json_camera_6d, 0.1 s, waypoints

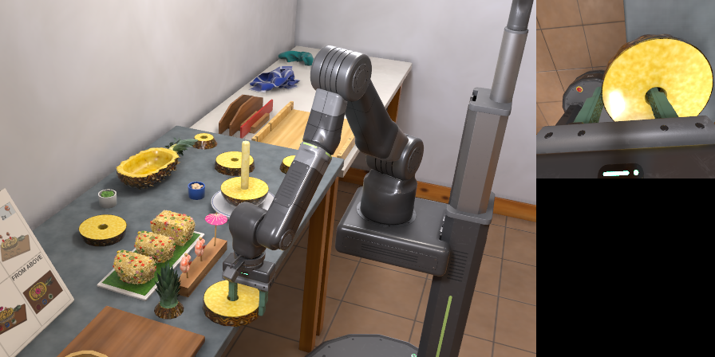R -47 292 1453, -4 88 47, -93 -20 30, 60. Base. Camera 1807, 4 -88 -47
{"arm": {"position": [-0.047, 0.292, 1.453], "rotation": [-0.360, 0.424, -0.831, -0.932, -0.204, 0.299], "gripper": 0.060}, "base": [0.000, 0.000, 0.000]}

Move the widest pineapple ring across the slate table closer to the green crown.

{"arm": {"position": [-0.047, 0.293, 1.454], "rotation": [-0.359, 0.424, -0.831, -0.932, -0.206, 0.298], "gripper": 0.050}, "base": [0.000, -0.001, 0.000]}
